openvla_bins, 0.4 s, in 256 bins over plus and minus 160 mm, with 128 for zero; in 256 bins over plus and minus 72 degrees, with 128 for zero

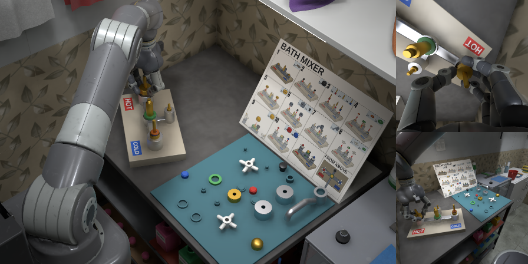R -163 -141 1910, -6 68 73, -68 -57 47, 32, tips 0 -23 174, 30 7 173, 0 32 179, -30 8 173. Base. Camera 1343, 0 -71 -71

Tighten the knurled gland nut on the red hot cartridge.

126 128 127 128 182 181 28 128 128 128 128 128 128 128 128 128 128 128 128 128 128 128
